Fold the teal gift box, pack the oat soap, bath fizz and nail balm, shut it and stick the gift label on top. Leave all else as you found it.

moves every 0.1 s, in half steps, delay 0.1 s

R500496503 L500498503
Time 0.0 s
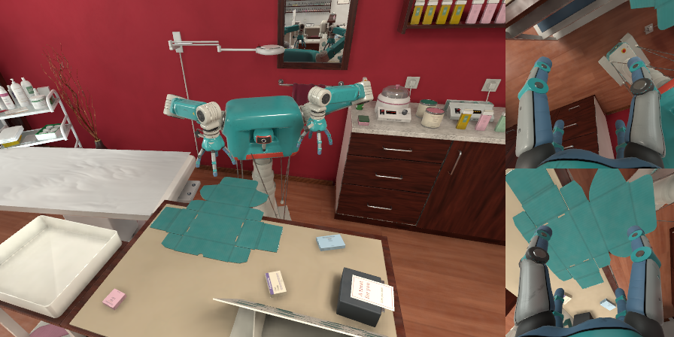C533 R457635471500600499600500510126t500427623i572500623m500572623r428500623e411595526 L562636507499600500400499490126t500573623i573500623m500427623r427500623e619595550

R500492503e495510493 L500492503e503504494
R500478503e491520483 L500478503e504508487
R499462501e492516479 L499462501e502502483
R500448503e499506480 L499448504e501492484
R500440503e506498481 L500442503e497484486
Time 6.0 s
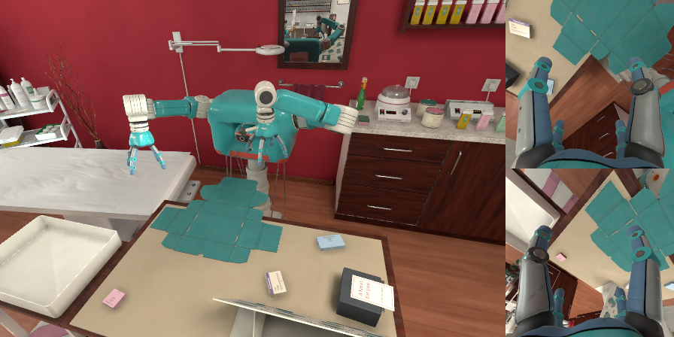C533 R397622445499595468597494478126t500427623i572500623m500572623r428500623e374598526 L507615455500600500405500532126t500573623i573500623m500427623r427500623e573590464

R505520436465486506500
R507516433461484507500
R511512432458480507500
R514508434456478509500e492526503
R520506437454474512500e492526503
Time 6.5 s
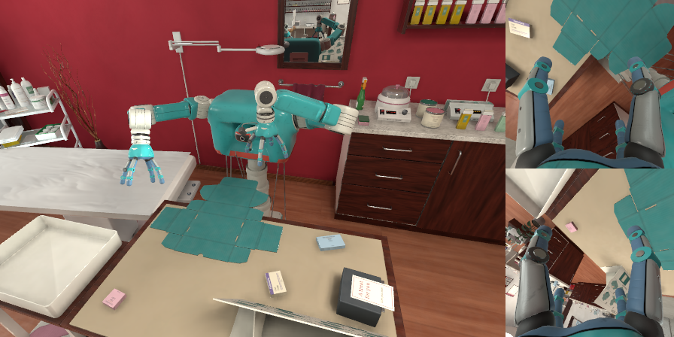C533 R400626428500579438600496496126t500427623i572500623m500572623r428500623e373605525 L507615455500600500405500532126t500573623i573500623m500427623r427500623e573590464

R526500442452472513500e492530503
R535496448451470512500e490534502
R544492456450466513500e493534502 Le500500500
R551492465448462515500e493538505
R551502474448462520500e496540502
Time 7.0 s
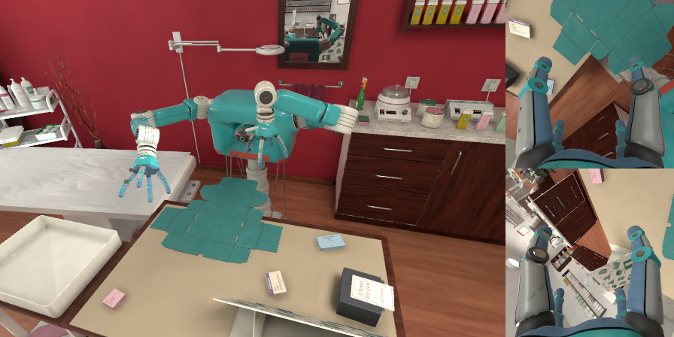C533 R412624413518541410595517527126t500427623i572500623m500572623r428500623e371613525 L507615455500600500405500532126t500573623i573500623m500427623r427500623e573589464

R547520481450460530500e499538499
R543532486451460539500e500536500
R540502483444462540500e508524491
R542460484441464538500e514510488
R548438492443464535500
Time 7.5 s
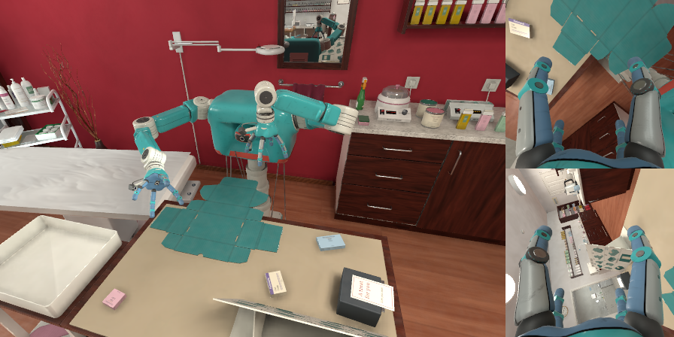C533 R423625408539509408571560536126t500427623i572500623m500572623r428500623e372620524 L507615455500600500405500532126t500573623i573500623m500427623r427500623e573590464

R552444502452462534500e518492487
R554462512459460538500
R556486522468458544500e519490482
R553506528474456546500e519492485
R545528531482456549500e521488484
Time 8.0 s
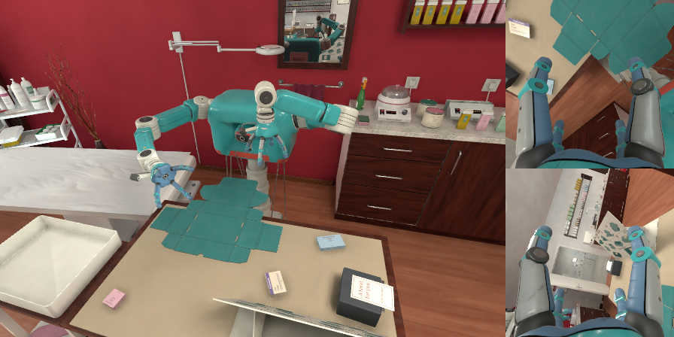C533 R439619413573503432524593529126t500427623i572500623m500572623r428500623e378617519 L507615455500600500405500532126t500573623i573500623m500427623r427500623e573590464

R532544533489460553500e518488487
R521558533496464554500e517492488
R506564532504466555500e518488489
R488570530508470556500e518486489
R474570528511476556500e518484487
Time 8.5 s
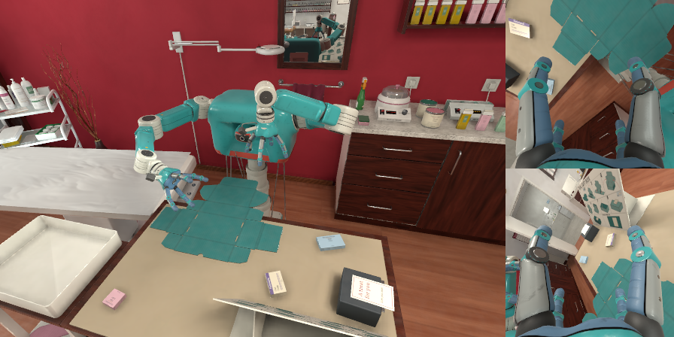C533 R442635421580539455472592528126t500427623i572500623m500572623r428500623e382614516 L507615455500600500405500532126t500573623i573500623m500427623r427500623e573590464

R463566526515480555500e518488489
R453558525518486552500e517488488
R449552523519490550500e517490491
R443542521519492547500e517490494
R440534518516496542500e514492491
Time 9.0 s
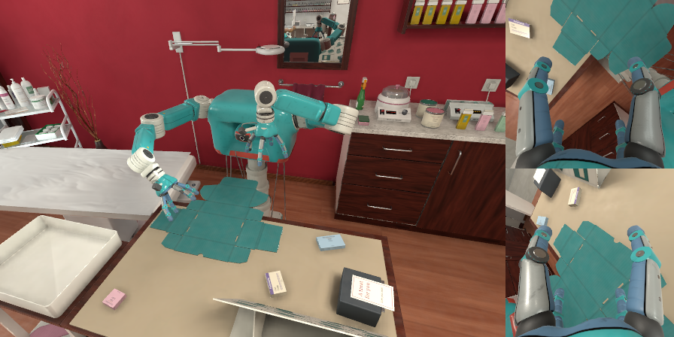C533 R429652428557578474430563535126t500427623i572500623m500572623r428500623e386611513 L507615455500600500405500532126t500573623i573500623m500427623r427500623e573590464

R441524514513498539500e513492495
R444510511511498535500e511488494
R454502509508498529500e510492495
R459498506505500524500e506494497
R465494503504500520500e506494497
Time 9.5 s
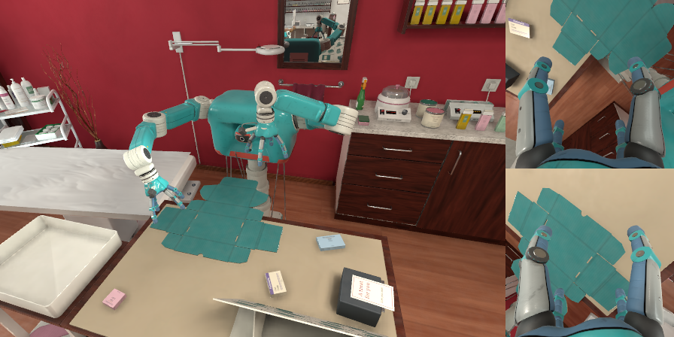C533 R414656430532593482415536539126t500427623i572500623m500572623r428500623e389609512 L507615455500600500405499532126t500573623i573500623m500427623r427500623e573590464

R472494504502500515500
R482496502502500510500
R490498502
hold
hold
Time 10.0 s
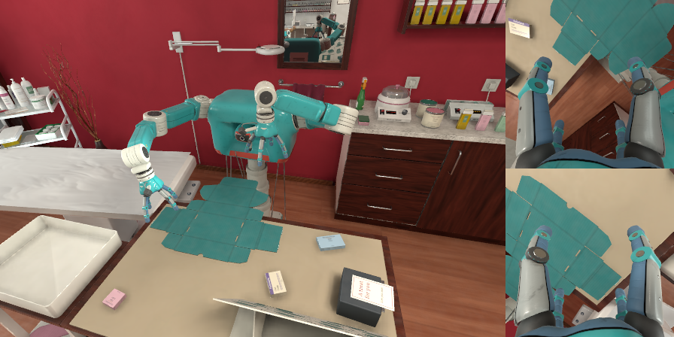C533 R409656431524596483413529539126t500427623i572500623m500572623r428500623e390608512 L507615455500600500405500532126t500573623i573500623m500427623r427500623e573590464

hold
hold
R499496501
R500494503
hold
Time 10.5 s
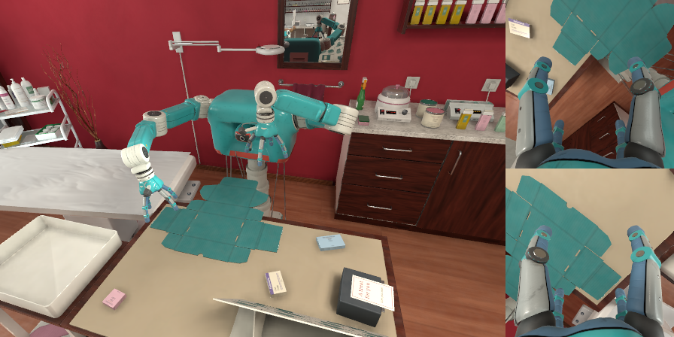C533 R409655431524596483413529539126t500427623i572500623m500572623r428500623e389608512 L507615455500600500405500532126t500573623i573500623m500427623r427500623e573590464

hold
R500500500t500501500i499500500m500499500r501500500 L496504499t500499500i499500500m500501500r501500500
R499516501t500509500i491500500m500491500r509500500 L475542488t500491500i491500500m500509500r509500500e492496500
R499532501501500501500t500512500i488500500m500488500r512500500 L454582474500498500500t500488500i488500500m500512500r512500500e479500497
R497540500t500511500i489500500m500489500r511500500 L443600467500496500500t500489500i489500500m500511500r511500500e464522486
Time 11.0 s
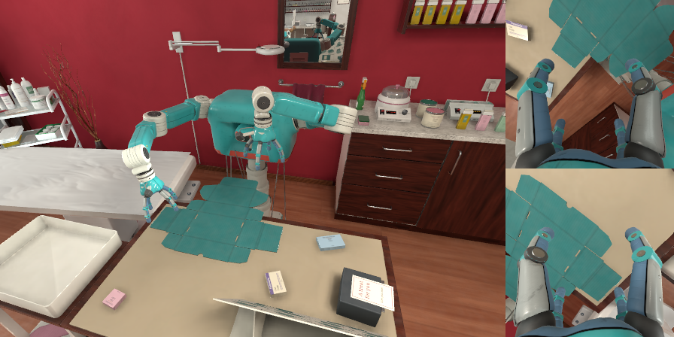C533 R409659431524596484413528539115t500436624i564500624m500564624r436500624e389610512 L502624452500600501405500531116t500565624i564500624m500436624r436500624e570590464

R500538500t500508499i490500499m500490499r510500499 L442604465500496500500t500492500i489500500m500511500r511500500
R501536501t500506500i489500500m500489500r511500500 L443604467499496501500t500494500i489500500m500511500r511500500
R500536503t500505500i489500500m500489500r511500500 L442602468t500495500i489500500m500511500r511500500
R499532501t500505500i488500500m500488500r512500500 L442600468499498501500t500495500i489500500m500511500r511500500
R499530501t500507500i489500500m500489500r511500500 L444600470500496500500t500494500i489500500m500511500r511500500
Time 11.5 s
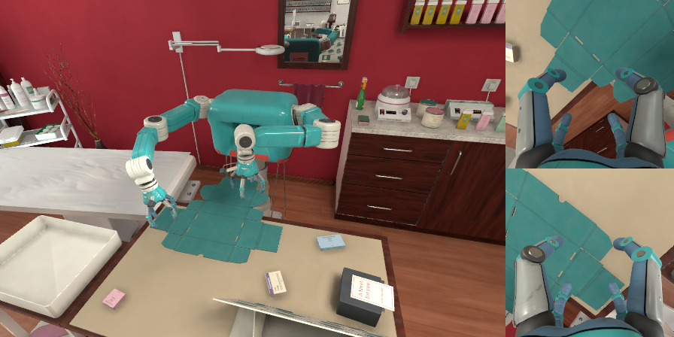C533 R409670431524596484413528540086t500447623i546500623m500546623r454500623e389615512 L484655442500600501404500528086t500553624i547500624m500453624r453500624e556603459

R499528501t500508500i495500500m500495500r505500500 L442596477t500492500i496500500m500504500r504500500
R500528500t500509500i495500500m500495500r505500500 L440588485497498500500t500491500i495500500m500505500r505500500
R501528501t500508500 L438578500t500491500
R501526501t500501500i492500499m500492499r508500499 L440568509t500500499i493500499m500507499r507500499
R500526503t500511498i479500495m500479495r521500495 L440562515t500489498i478500495m500522495r522500495
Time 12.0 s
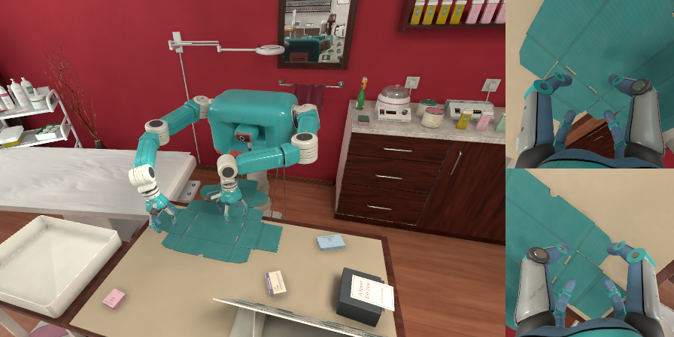C533 R409677431524596484413528539068t500457623i539500623m500539623r461500623e390619511 L470676440500600500404500526069t500543623i540500623m500460623r460500623e539616460

R499526501t500504499i495500499m500495499r505500499 L444556516t500495499i495500499m500506499r505500499
R499516501t500501500i506500501m500506501r494500501 L465532511t500498500i505500501m500494501r494500501
L487510505i511500502m500489502r489500502
R501496501499500501500
hold
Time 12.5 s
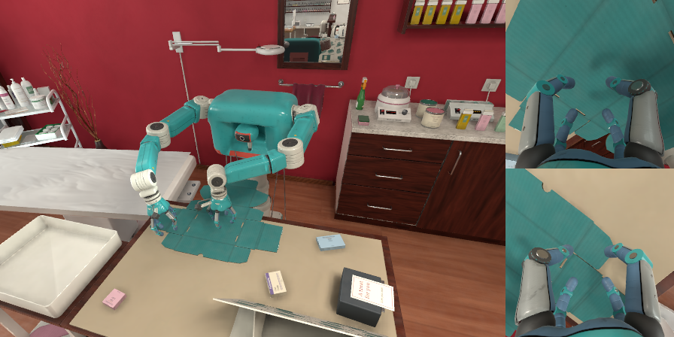C533 R409681431523596484412528539065t500460623i538500623m500538623r462500623e390621511 L462684442500600500404500526065t500539623i539500623m500461623r461500623e531621463

hold
Ri501500500m500501500r499500500
hold
L501494501
hold
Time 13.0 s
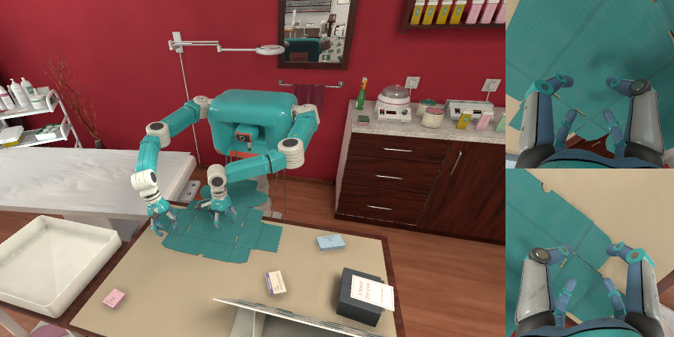C533 R409681431523596484412528539066t500460623i539500623m500539623r461500623e390621511 L462684442500600500404500526065t500539623i539500623m500461623r461500623e531621463

hold
hold
R494524497498500493500 L494526497
R490548493495500487500 L491552492500498500500
R491548495495500490500 L493550496
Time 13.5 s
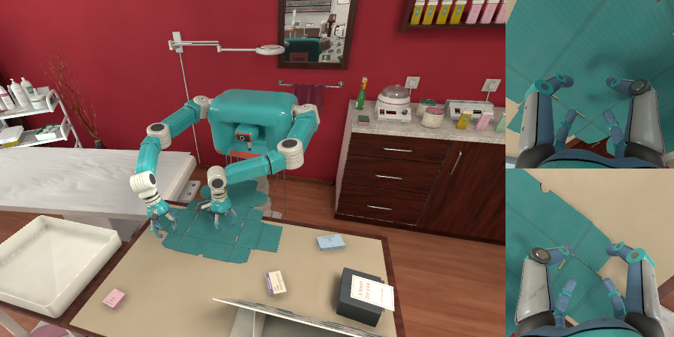C533 R408687430527595482414532539066t500460623i539500623m500539623r461500623e391626511 L461689441500600500403500526065t500539623i539500623m500461623r461500623e529624464

R498530496 L499528499
R506520500 L500518503
R504518501 L500514500
R501516501 L500510500
hold
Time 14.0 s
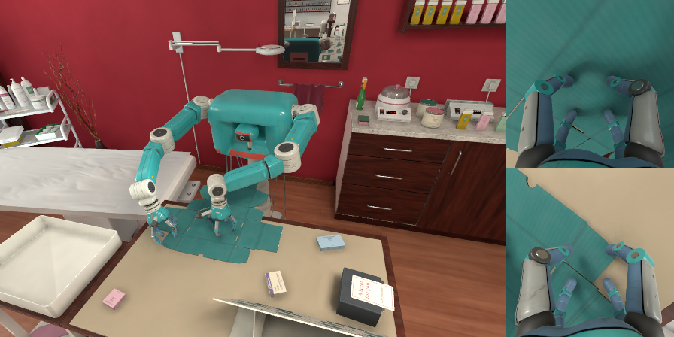C533 R408692430528594481414534539064t500460623i539500623m500537622r461500623e393629511 L461694441500600500403500525065t500539623i539500623m500461623r460500623e528627465

R506512500500498497500m500503502
R506510500m500505503 Lm500499500
hold
R507510498m500506503
R514506497501500501500m500506503
R521502495502498504500m500506503
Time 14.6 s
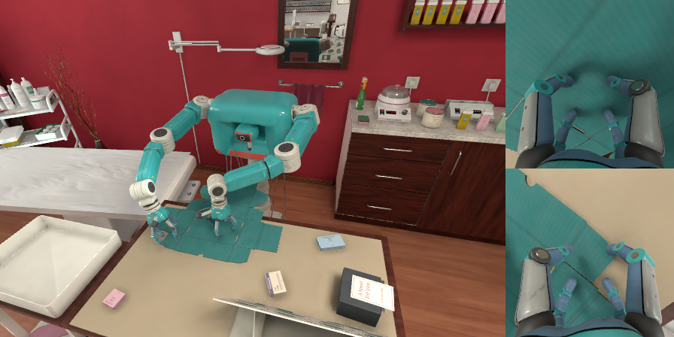C533 R408691429528594481414533539064t500460623i539500623m500538622r461500623e394629510 L461694441500600500403500525065t500539623i539500623m500461623r460500623e528627465

R522502493501498501500m500505502 L500508500i501500501m500499501
R518506498501500496500 Lr499500501
R510504501494500483500m500497501
R504500504487498469500m500494501
R499500504486498462500m500492501 Lr499500501
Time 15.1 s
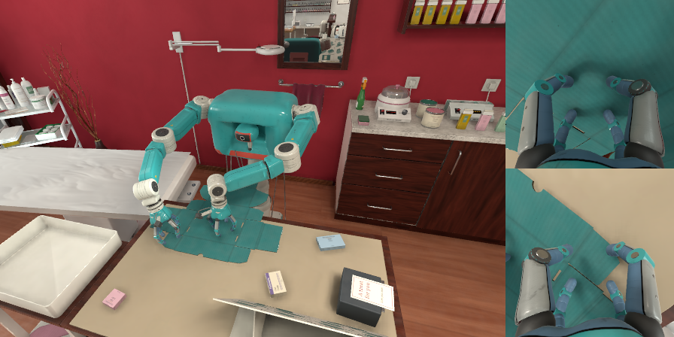C533 R410689429534591478416540536074t500460623i539500623m500548624r461500623e391629512 L461694441500600499403500525065t500539623i539500623m500461623r460500623e528627465

R499500504484498461500m500490501
R496498504484498461500m500491500 Li502500500m500498500
R493494505483498462500m500494500
R496492504485498467500
R499488504486498471500
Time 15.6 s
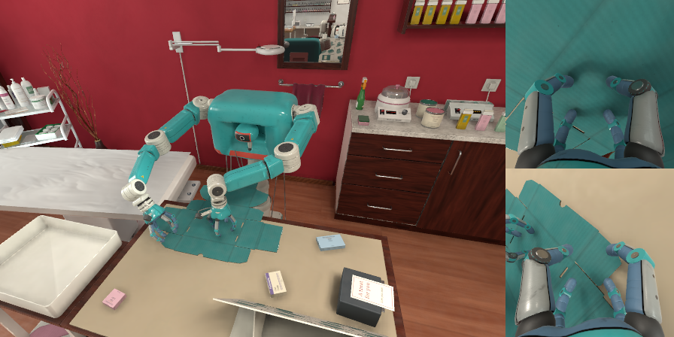C533 R408688430560573468432568527068t500460623i539500623m500542624r461500623e383637518 L461694441500600500403500525066t500539623i539500623m500460623r460500623e528627465

R501482501489498476500m500494499 Li502500501r499500502
R504478501492498482500m500493499 Lm500498501
R510474498495498487500m500491498
R515472498498498490500 Lm500501500
R520470496m500490498 Li503500501r499500501
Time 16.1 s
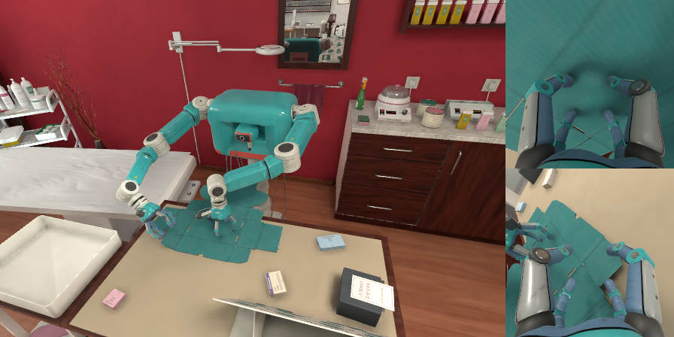C533 R408682430569562464441578523068t500460623i539500623m500541623r461500623e381638520 L461694441500600500403500525067t500539623i539500623m500459624r460500624e528627465

R522470496
R525474493500500500500m500493500 Li503500500
R525480493 Lr499500500
R517488497500500500500
Rm500500501
